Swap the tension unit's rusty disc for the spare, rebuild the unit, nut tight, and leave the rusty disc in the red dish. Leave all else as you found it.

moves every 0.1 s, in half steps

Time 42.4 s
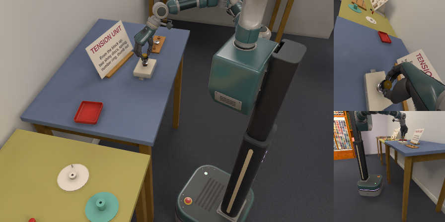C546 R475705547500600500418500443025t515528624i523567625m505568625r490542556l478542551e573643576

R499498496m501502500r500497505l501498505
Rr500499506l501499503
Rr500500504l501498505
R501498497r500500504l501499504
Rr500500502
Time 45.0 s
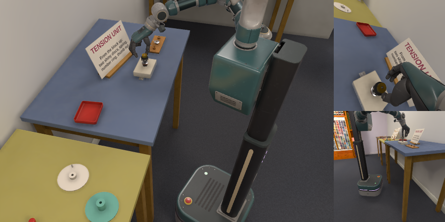C546 R469705549500600499404500473035t513520625i523570626m506570625r490540566l479539560e569639575

R477498481502510499500t499505500
R487498473501510502500t502502500
R498498467501512502500t504501500
R510500464500512500500t506500500
R521500466499512498500t508497501e504484499
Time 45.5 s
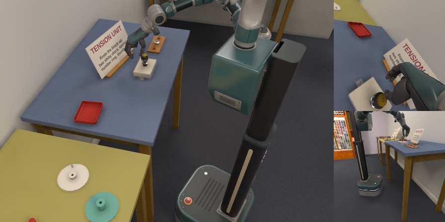C546 R465704544499600500402499482025t510529623i523570626m506570625r490540566l479539560e565636573

R528502478499512498500t508494502
R531502497500512500500t505493502
R526502511500512500500t501496501
R518500523502510499500t498499500
R507500529502510499500
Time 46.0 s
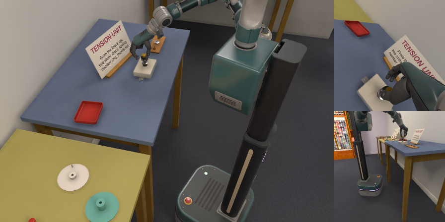C546 R471705544500600500400500492032t519523625i523570626m506570625r490540566l479539560e570634574

R496498534500510500500t495500500
R487498533500512500500t493502499
R477500524500512500500t493506499
R473500508502510499500t495508498
R473498491502510499500t498507499e471492492
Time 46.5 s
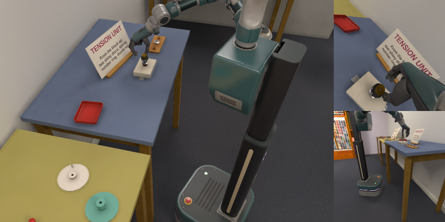C546 R468705551500600500400500502033t512521624i523570626m506570625r490540566l479539560e569635574

R479496478501510502500t500506499e473490491
R488496470501512502500t502503500
R499498464500512500500t505503500
R511500463500510500500t506499501
R521502472500510500500t507495501
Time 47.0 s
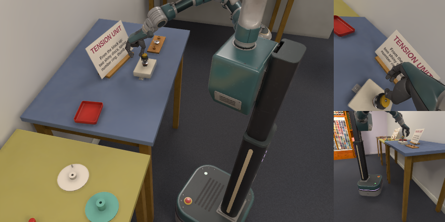C546 R465704545500600500401500512024t512531623i523570626m506570625r490540566l479539560e564633572

R529502486500512500500t505493502
R529500504500512500500t503492502
R524500518500512500500t500493501
R517500528500512500500t499495501
R509500533502510499500t496496500
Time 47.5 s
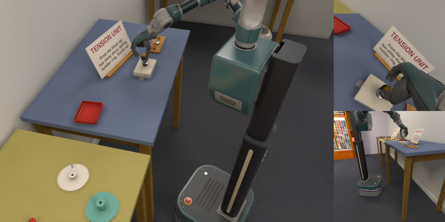C546 R471704546499600499403500522033t521522625i523570626m506570625r490540566l479539560e569633574

R499500535502510499500t493499500
R486500529502510499500t493503499e490496497
R476498516500510500500t494506499e478494494
R471498498500510500500t497507499
R476498483500512500500t499506499
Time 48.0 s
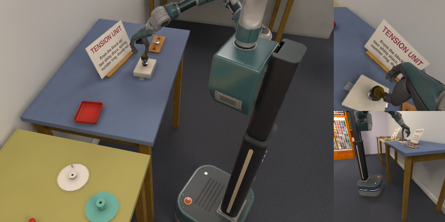C546 R468705552500600500405500531035t511520624i523570626m506570625r490540566l479539560e566633573

R481498473500512500500t502506499
R489498466500512500500t505505500
R500498461500510500500t508501501
R514500464502510499500t509497502
R525502477500512500500t507493502
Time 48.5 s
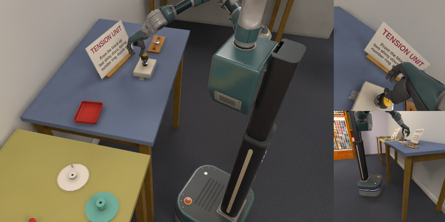C546 R466704546500600500408500540024t515531623i523570626m506570625r490540566l479539560e561632571

R530502495500512500500t504492502
R530500512500512500500t500495501
R525500520500510500500t497497500
R518500529500510500500t494498500e519494503
R511500523502512499500t493500499e511492502
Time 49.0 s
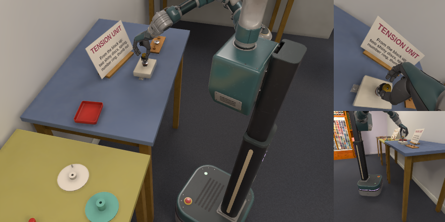C546 R472704548500600499413500549035t520519625i523570626m506570625r490540566l479539560e566632573

R511498496502512499500t493504499
R510498470500508500500t495505499
R506498472500504500500t498504499
Rt501501500
Rt502500500
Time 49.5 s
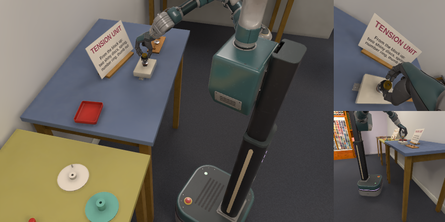C546 R474704546500600500416500555031t513524624i523570626m506570625r490540566l479539560e565631572

hold
R500498506
R494498524t501500500
R489496537
R483498534
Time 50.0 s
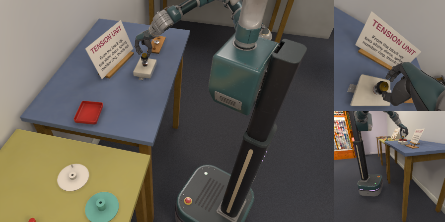C546 R474704550500600500416500555033t515522624i523570626m506570625r490540566l479539560e566632573

R478498521
R472498505t500505500
R470498490t501505500
R473498476t503505500
R482500464t506504500
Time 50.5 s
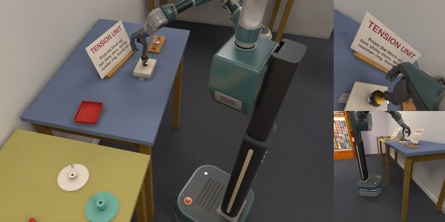C546 R468704554500600500416500555030t510524624i523570626m506570625r490540566l479539560e562632572

R495500459t507500500e477492490
R509502462t507496501e489490494
R521500472t504494501e505500502
R528500489t501494501e518506508
R530500505t498496501e524500508
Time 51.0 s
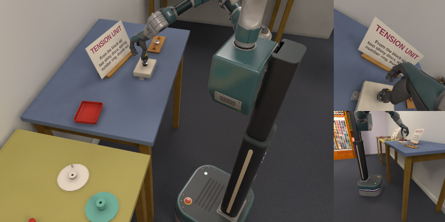C546 R468704546500600500416500555028t519526624i523570626m506570625r490540566l479539560e560631571

R528500517t496496500e529498508
R522500528t494497500e530504510
R509500535t492500500
R493500533t492504499
R480498521t494506499
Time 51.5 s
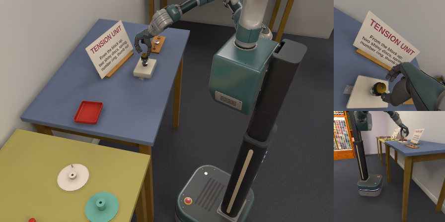C546 R473704553500600500416500555035t514520625i523570626m506570625r490540566l479539560e566632573

R473498502t498505499
R472498488t502502500
R476498477t504501500
R483498468t507500501
R493500460t509498501
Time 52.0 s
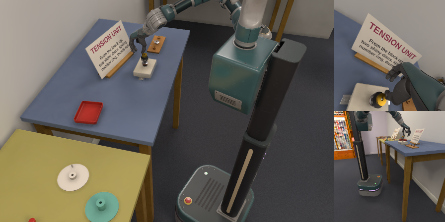C546 R466703552500600500416500555026t510529623i523570626m506570625r490540566l479539560e560632571

R506502459t509494502
R521502470t506492502
R531500490t501494501e517496504
R531498507t498499500
R525500516t496501500
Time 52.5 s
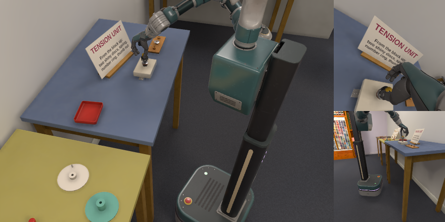C546 R470704546500600500416500555033t519522625i523570626m506570625r490540566l479539560e562631571

R517500526t495503499
R512498521t495505499
R510498494t497506499
R509498469t499505499
R505498470502500499500t500503499
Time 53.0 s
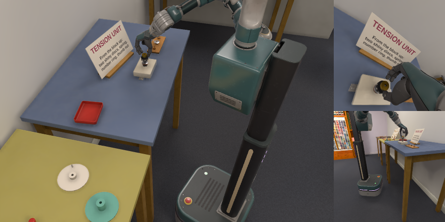C546 R474704548500600500416500555030t513524624i523570626m506570625r490540566l479539560e566632573

Rt501500500
hold
Rt501498501
hold
Rt501501500i500497499m500499500
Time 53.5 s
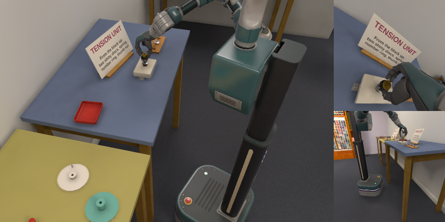C546 R474704547500600500416500555031t514524625i523570626m506570625r490540566l479539560e565631572

Rt501506500i500494500m500496501
hold
Rt500505500i500495500m500495500
Rt500499500i500496500m500494500
Rt500504499i500497499m500498499
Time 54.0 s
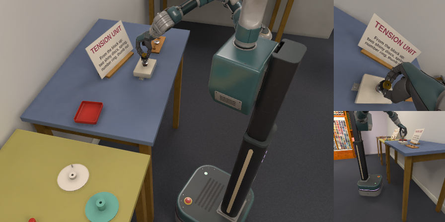C546 R474704547500600500416500555021t515527625i524563626m506564626r490540566l479539560e565631572

R501500497500498500500t501506498r500500497l500500498
R501498497500482500500t501508498l501500497
R501496497500460500500t501508498i499497499m500498499r500500497e531498507
R501494497500444500500m500497499r500500497l501501497
R501494497498442501500i499496499r500500497
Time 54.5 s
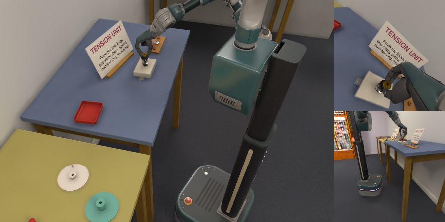C546 R475703546501600500404501528019t515530624i523564625m506564625r490540562l479540556e569631573

R501494497498448501500t501508498i499495498m500496498l500500498
R499490498501454502500t501509497i499494498r500500497l500500498
R499484496501462502500l500500498e513494501
R499480496501468502500t501510498m500496499r500501497l500501498
R500480496500480500500t501510498l500501498
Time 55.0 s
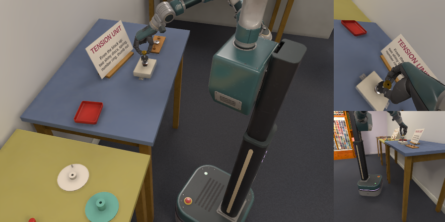C546 R474700546500600500400500493018t515530624i523563625m506564625r490541558l479540553e574631574

R501482497
R501488497r500501499l500501499
R501494497500500500500
hold
Rr499501499
hold
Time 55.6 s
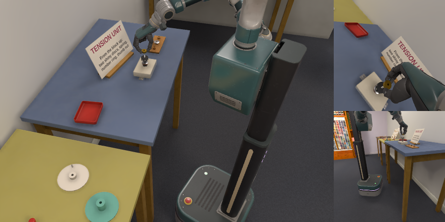C546 R474698547500600500400500492018t515530624i523563625m506564625r490542556l478541551e575630574

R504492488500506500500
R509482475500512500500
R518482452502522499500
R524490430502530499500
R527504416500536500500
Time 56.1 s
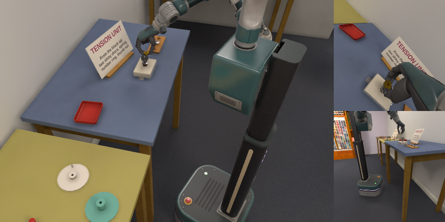C546 R478695536500600500400500509018t515530624i523563625m506564625r489542556l478541551e574627573

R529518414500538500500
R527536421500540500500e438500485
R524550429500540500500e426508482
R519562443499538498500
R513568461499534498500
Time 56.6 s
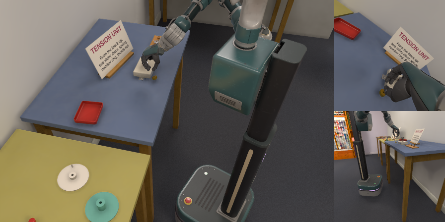C546 R484705520500600500408500539008t516537623i523559624m506561624r489542556l478541551e558629569

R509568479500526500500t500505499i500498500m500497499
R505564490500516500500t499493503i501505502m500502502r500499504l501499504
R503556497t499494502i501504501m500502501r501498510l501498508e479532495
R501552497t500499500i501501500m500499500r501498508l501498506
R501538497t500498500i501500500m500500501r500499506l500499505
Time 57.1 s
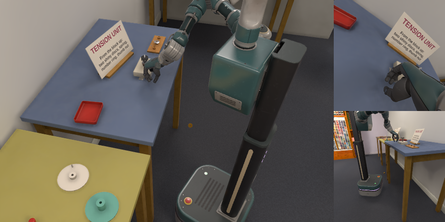C546 R485721517500600500414500550011t515535624i523561625m506561625r490540564l479539558e549638568

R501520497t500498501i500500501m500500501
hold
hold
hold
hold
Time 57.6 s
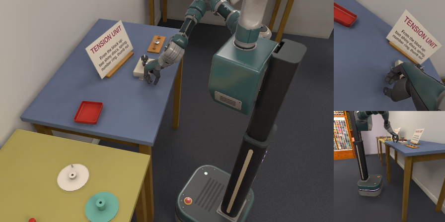C546 R485724517500600500414500550013t515533625i523561626m506561626r490540566l478539560e549640568

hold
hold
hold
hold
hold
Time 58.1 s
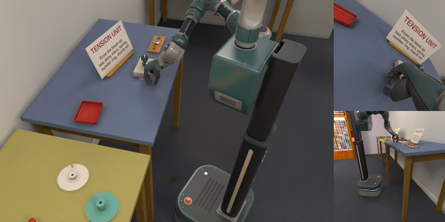C546 R485724517500600500414500550013t515533625i523561626m506561626r490540566l478539560e549640568

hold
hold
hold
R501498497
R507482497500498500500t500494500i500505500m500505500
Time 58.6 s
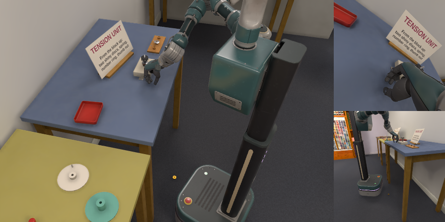C546 R485723517500600500414500550013t515533625i523561626m506561626r490540566l478539560e549640568

R516462502501496502500t500489500i500511500m500511500
R535444518501492502500t500489500
R553438537500490500500m500507500e594458528
R569446557500490500500e626464530
R577460566500488500500
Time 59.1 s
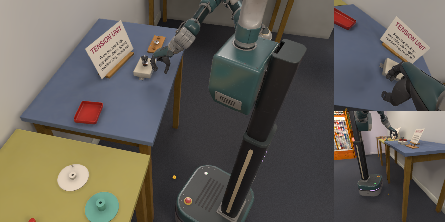C546 R495711525499600500410499545036t515521625i523572626m506572626r490540566l478539560e567632573

R582476571500488500500e670518522
R582484573500488500500e679542507
R582490573500488500500e680554488
R582494573500488500500e674562468
R583498570502488499500e665566450
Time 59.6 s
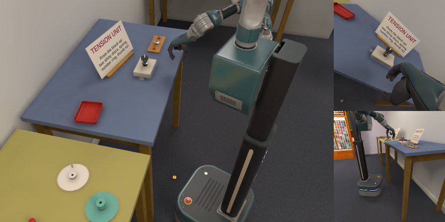C546 R516707544499600500406499535036t515521625i523572626m506572626r490540566l478539560e612642574

R584502572502488499500
R586504572500488500500
R588506571500488500500
R591506568502488499500
R592508565502488499500
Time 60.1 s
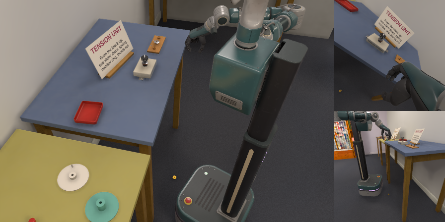C546 R539708563499600500403499525036t515521625i523572626m506572626r490540566l478539560e645657555

R590510561502488499500e566536423
R589510558502488499500e550532431
R579508549502490499500e536522445
R567508538502492499500e524516458
R548506524501494497500
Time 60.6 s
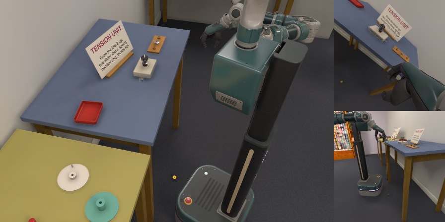C546 R562711578499600500401499516036t515521625i523572626m506572626r490540566l478539560e657664538

R531504514500496500500
R515502505
hold
hold
R497500499
